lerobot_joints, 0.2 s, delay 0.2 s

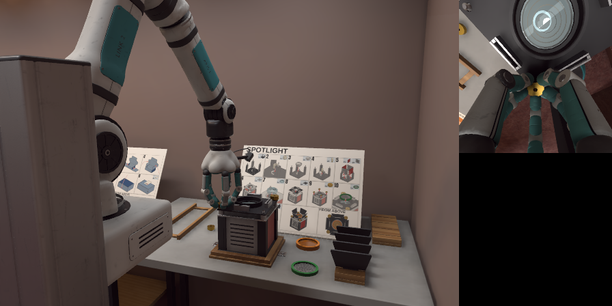R joints 10 17 123 0 40 170, 485 -75 959, 0 0 -100, -100 -1 0, 21, tips 0 -18 147, 17 -6 147, 11 15 147, -11 16 147, -18 -7 146. Torso joints 703. Base. Camera -399 -443 1262, 92 36 -17, 36 -93 -1
{"j1.pos": 10.1, "j2.pos": 16.8, "j3.pos": 123.2, "j4.pos": -0.1, "j5.pos": 39.6, "j6.pos": 169.7, "grip.pos": 13, "thumb_x.pos": 0.0, "thumb_y.pos": -17.5, "thumb_z.pos": 147.3, "index_x.pos": 16.7, "index_y.pos": -5.9, "index_z.pos": 146.8, "middle_x.pos": 10.7, "middle_y.pos": 15.2, "middle_z.pos": 146.6, "ring_x.pos": -11.2, "ring_y.pos": 15.6, "ring_z.pos": 146.7, "little_x.pos": -17.7, "little_y.pos": -6.5, "little_z.pos": 146.0, "t1.pos": 703.0, "forward.pos": 0.0, "left.pos": 0.0, "turn_left.pos": 0.0}

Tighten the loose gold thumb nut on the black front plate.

{"j1.pos": 10.0, "j2.pos": 17.0, "j3.pos": 122.9, "j4.pos": -0.4, "j5.pos": 40.3, "j6.pos": 157.2, "grip.pos": 16, "thumb_x.pos": 0.0, "thumb_y.pos": -20.1, "thumb_z.pos": 146.5, "index_x.pos": 19.0, "index_y.pos": -6.9, "index_z.pos": 145.9, "middle_x.pos": 12.5, "middle_y.pos": 17.3, "middle_z.pos": 145.7, "ring_x.pos": -12.7, "ring_y.pos": 18.0, "ring_z.pos": 145.9, "little_x.pos": -19.9, "little_y.pos": -7.2, "little_z.pos": 145.3, "t1.pos": 703.0, "forward.pos": -0.2, "left.pos": 0.2, "turn_left.pos": 0.0}
